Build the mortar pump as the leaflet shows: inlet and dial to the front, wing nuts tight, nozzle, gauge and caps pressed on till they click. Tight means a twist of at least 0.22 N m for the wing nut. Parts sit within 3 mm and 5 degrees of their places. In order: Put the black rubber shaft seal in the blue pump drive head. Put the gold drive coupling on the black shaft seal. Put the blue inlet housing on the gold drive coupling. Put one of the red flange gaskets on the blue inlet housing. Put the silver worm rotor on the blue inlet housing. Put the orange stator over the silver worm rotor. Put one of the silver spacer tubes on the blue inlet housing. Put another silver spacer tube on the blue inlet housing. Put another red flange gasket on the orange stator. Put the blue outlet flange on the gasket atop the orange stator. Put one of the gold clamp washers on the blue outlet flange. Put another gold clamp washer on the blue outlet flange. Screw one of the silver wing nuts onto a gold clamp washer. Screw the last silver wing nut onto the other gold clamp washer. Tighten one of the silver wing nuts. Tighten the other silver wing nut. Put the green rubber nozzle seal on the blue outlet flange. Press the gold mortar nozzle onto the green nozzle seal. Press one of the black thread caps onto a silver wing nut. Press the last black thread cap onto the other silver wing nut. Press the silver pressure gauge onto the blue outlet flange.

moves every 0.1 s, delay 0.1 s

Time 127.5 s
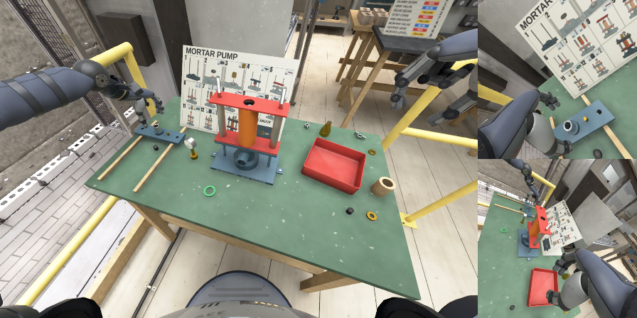C550 R576547313500600500444500583037t515521624i523573625m506573626r490540566l478539560e639545251 L424605384500600500468500405070t515496625i524411626m506411625r490460566l479461559e383549289

hold
L500501500
L500510499
L500520498
L499526498
L500528499e502506503
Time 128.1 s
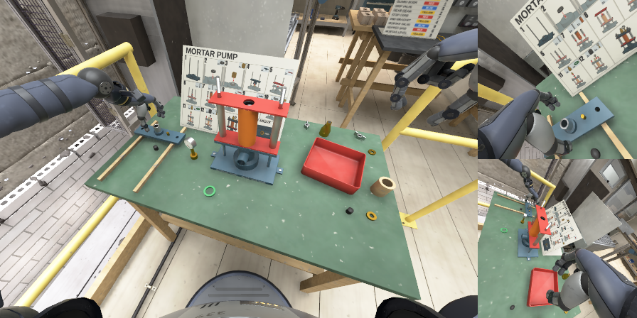C550 R576547313499600500444500583037t515521624i523573625m506573626r490540566l478539560e639545251 L424611384500600500469500405070t515496625i524411626m506411625r490460566l479461559e382550290

L500525500
L500521500500500500500
L500517500
L500512500
hold
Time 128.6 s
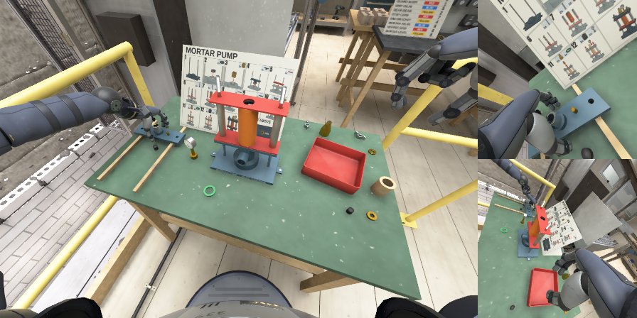C550 R576546313500600500444500583037t515521624i523573625m506573626r490540566l478539560e639545251 L424622384500600500468500405070t515496625i524411626m506411625r490460566l479461559e384554291

L500501500
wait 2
Lt500496500i500502500m500504500
Li500503500m500505500
Lt500496500i500503500m500505500
Lt500496500i500503500m500505500
